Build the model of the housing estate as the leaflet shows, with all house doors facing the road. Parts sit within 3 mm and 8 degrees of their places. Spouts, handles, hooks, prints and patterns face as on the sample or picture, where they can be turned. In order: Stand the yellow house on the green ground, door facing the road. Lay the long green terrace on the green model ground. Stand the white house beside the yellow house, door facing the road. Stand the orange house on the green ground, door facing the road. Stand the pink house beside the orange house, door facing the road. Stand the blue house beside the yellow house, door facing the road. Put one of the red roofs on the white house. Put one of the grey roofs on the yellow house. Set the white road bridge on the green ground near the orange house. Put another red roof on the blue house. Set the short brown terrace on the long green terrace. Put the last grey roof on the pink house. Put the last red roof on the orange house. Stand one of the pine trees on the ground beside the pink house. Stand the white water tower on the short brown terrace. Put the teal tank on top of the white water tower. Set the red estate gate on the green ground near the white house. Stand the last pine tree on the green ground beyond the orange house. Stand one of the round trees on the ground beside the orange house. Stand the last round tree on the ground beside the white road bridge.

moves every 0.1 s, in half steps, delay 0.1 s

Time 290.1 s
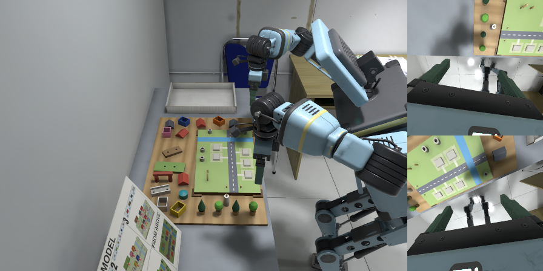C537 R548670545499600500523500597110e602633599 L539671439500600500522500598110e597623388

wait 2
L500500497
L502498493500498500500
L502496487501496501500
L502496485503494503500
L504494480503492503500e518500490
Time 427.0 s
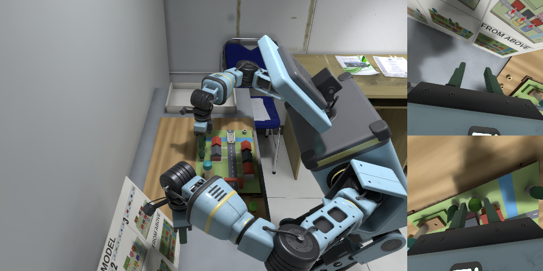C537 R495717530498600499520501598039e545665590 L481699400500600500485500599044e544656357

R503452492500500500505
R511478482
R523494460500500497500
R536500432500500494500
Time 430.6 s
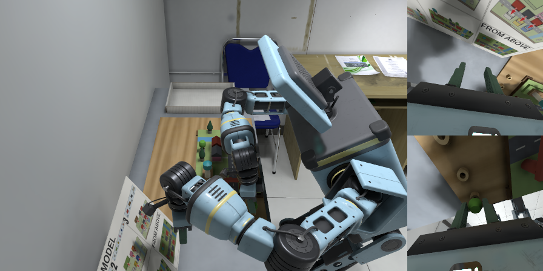C537 R540723447520598493520503598029e526665528 L481699400500600500485500599044e544656357

hold
R500500500500500500495
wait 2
R500480500
R500458500
R500432503
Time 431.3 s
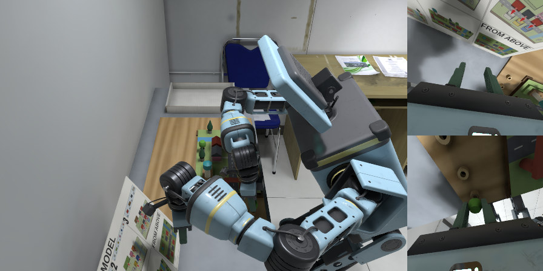C537 R540720447520598493520503598029e526665528 L481699400500600500485500599044e544656357

R499418511
R501432537e504460534
R504460567e502470565
R504482596e503486592
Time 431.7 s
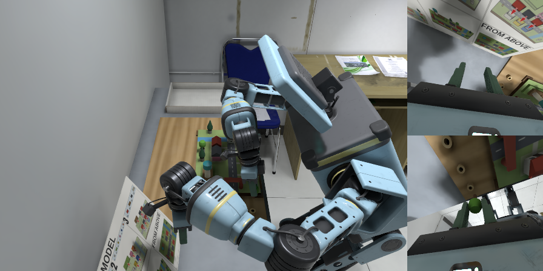C537 R541705452519598493520503598029e527657531 L481699400500600500485499599044e544656357

R503496616501500499500e506504611
R502500625e514512620
R504502626e525510617
R504502626e537512621
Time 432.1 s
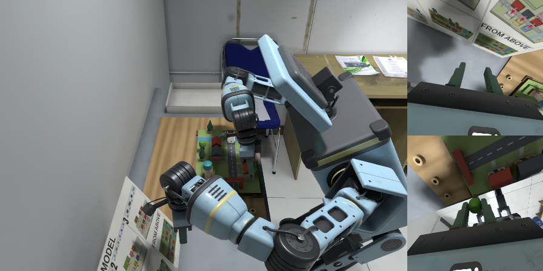C537 R541704477519598493520503598029e529656555 L481699400500600500485500599044e544656357

R505502628e548516621
R505500625503500500500e557514613
R505500625e570512612
R505502625503500497500e578520607
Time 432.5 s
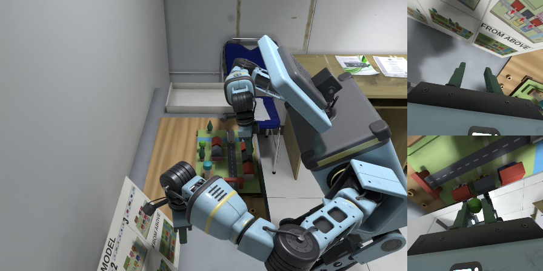C537 R542704505519598494520502598029e539659582 L481698400500600500485500599044e544656357

R504502626e588524601
R504502626e596518588
R504500626
R502500625
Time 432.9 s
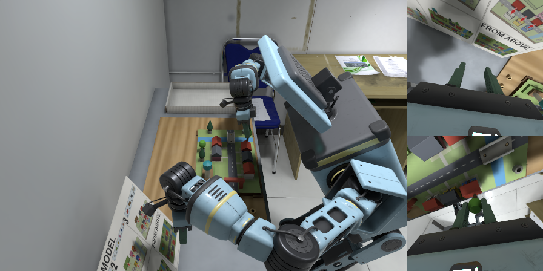C537 R543704529520598494520502598029e559663604 L481699400500600500485500599044e544656357

R504504621
R503520602503500500500
R502536579
R499538550
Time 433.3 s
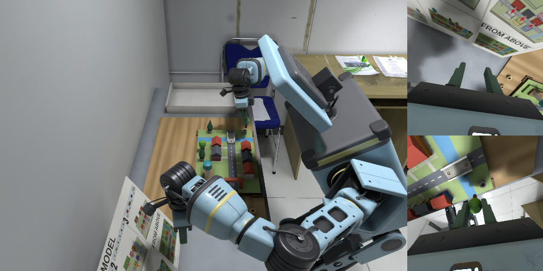C537 R544706554519598495520501598029e581668616 L481699400500600500485500599044e544656357

R499532523
R501520507
hold
hold
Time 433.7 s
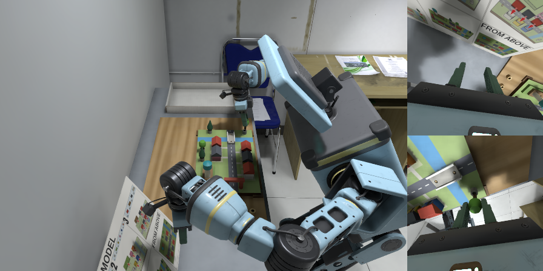C537 R544713561520598496520500598029e587671618 L481699400500600500485500599044e544656357

hold
R497500500
R499504501497500500500
R500508503
R501510501
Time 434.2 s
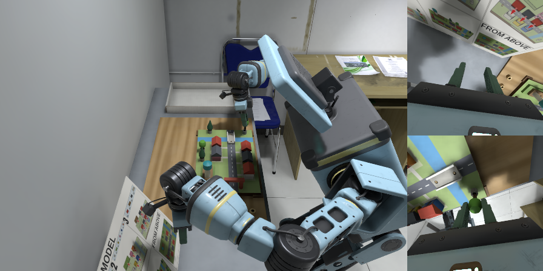C537 R544713561519598495520501598029e587671618 L481699400500600500485500599044e544656357

R500512500
R500512500
R500512500
R500512500
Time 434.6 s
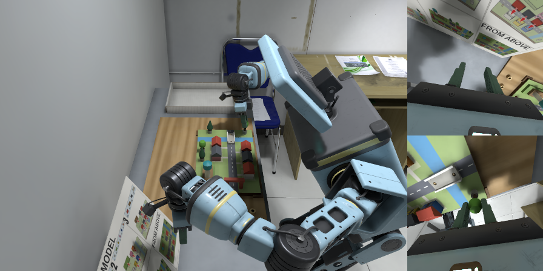C537 R544715561519598494520502598029e588672618 L481699400500600500485500599044e544656357

R500512500
R501514501
R501514501
R501514501
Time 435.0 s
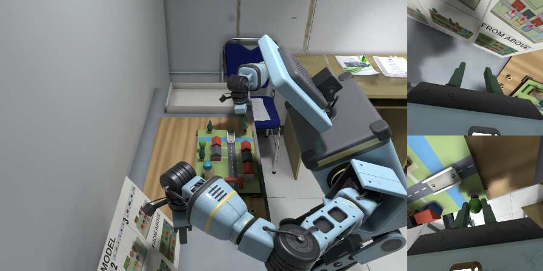C537 R544718561519598494520502598029e588672618 L481699400500600500485500599044e544656357

hold
hold
R500504500
hold
hold
R500500500
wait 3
R500500500500500500510
hold
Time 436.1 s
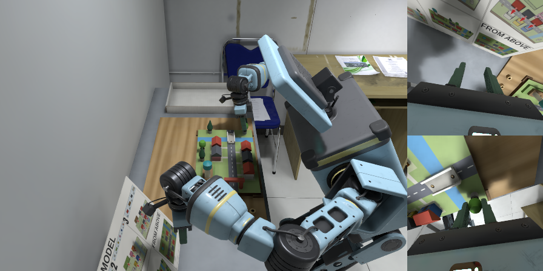C537 R544718561519598494520502598029e588672618 L481699400500600500485500599044e544656357

hold
hold
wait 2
R500496500
R501484501
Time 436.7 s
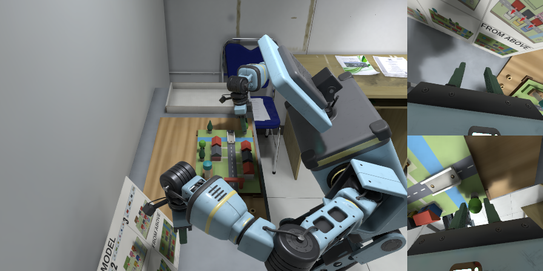C537 R544718561520598494520502598039e588672618 L481699400500600500485500599044e544656357

R501464501501500501521
R501436501
R503420503502500509500
R507424505505500520500
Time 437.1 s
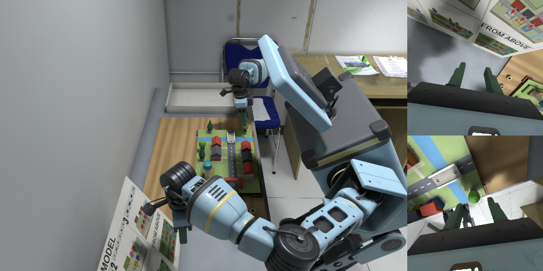C537 R544708562518598495520501598060e587671618 L481699400500600500485500599044e544656357

R510442508507500526500
R510468508506500524500
R505488506503500516500
R501496501
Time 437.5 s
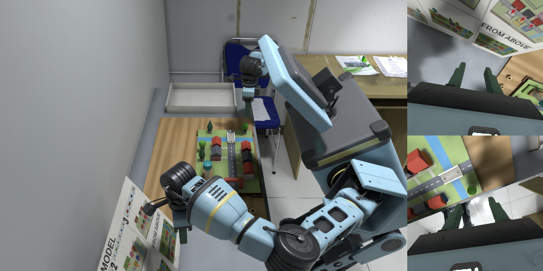C537 R546697563500600499520501598060e592668619 L481699400500600500485500599044e544656357

hold
R500500500500500500500
R500500500
hold
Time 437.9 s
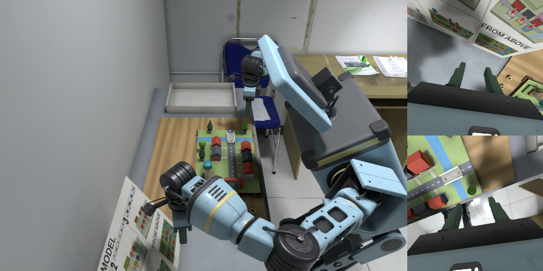C537 R546697563499600500520501598060e593668620 L481699400500600500485500599044e544656357

hold
hold
hold
hold
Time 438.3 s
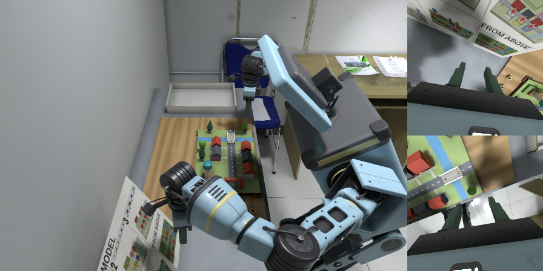C537 R546697563499600500520501598060e593668619 L481699400500600500485500599044e544656357

hold
hold
hold
hold
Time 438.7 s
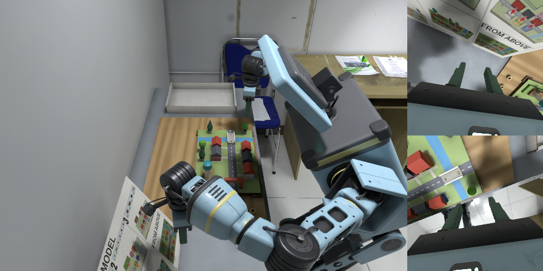C537 R546697563499600500520501598060e593668619 L481699400500600500485500599044e544656357

done
